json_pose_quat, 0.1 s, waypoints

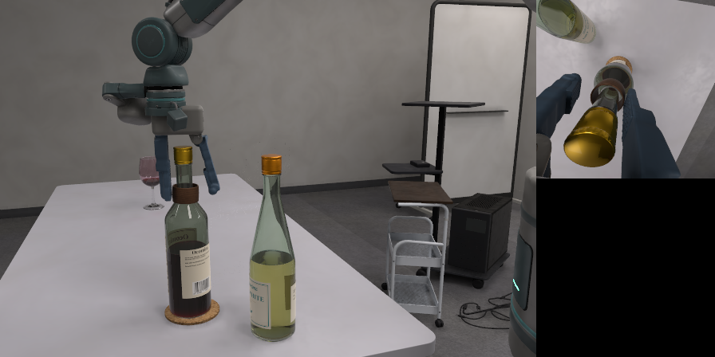R 707 119 229, 0 0 -100, 81 58 0, 64. Camera 195 731 417, 46 -87 -21, -89 -46 -1
{"arm": {"position": [0.707, 0.119, 0.229], "rotation": [0.001, 0.458, 0.889, -0.001], "gripper": 0.064}}

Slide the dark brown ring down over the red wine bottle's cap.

{"arm": {"position": [0.710, 0.121, 0.257], "rotation": [0.002, 0.458, 0.889, 0.001]}}
